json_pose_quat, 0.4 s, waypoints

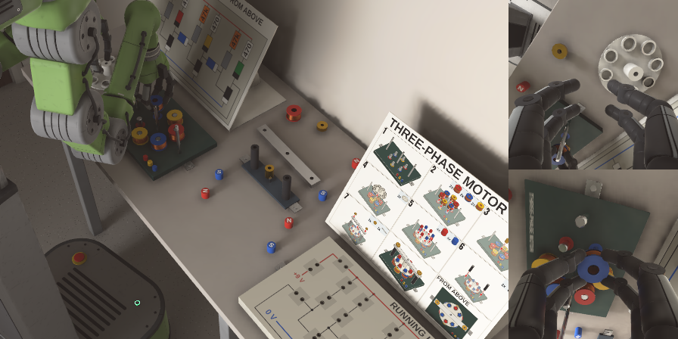R 386 -58 857, 0 0 -100, 100 1 0, 17, tips 19 -16 146, 18 17 145, -18 16 146, -18 -16 146. L 375 135 890, 0 0 -100, 89 46 0, 32, tips 19 24 146, 18 -24 146, -18 -25 146, -18 25 147. Base. Camera -427 -1011 2005, 52 40 -75, 62 -79 0
{"right": {"position": [0.386, -0.058, 0.857], "rotation": [0.001, 0.703, 0.711, -0.002], "gripper": 0.017, "thumb": [0.019, -0.016, 0.146], "index": [0.018, 0.017, 0.145], "middle": [-0.018, 0.016, 0.146], "ring": [-0.018, -0.016, 0.146]}, "left": {"position": [0.375, 0.135, 0.890], "rotation": [0.002, 0.521, 0.853, -0.001], "gripper": 0.032, "thumb": [0.019, 0.024, 0.146], "index": [0.018, -0.024, 0.146], "middle": [-0.018, -0.025, 0.146], "ring": [-0.018, 0.025, 0.147]}, "base": [0.000, 0.000, 0.000]}

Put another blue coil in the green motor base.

{"right": {"position": [0.386, -0.060, 0.857], "rotation": [0.001, 0.703, 0.711, -0.001], "gripper": 0.002, "thumb": [0.018, -0.004, 0.141], "index": [0.019, -0.001, 0.138], "middle": [-0.017, -0.003, 0.138], "ring": [-0.017, 0.002, 0.138]}, "left": {"rotation": [0.001, 0.522, 0.853, 0.000], "gripper": 0.033}}
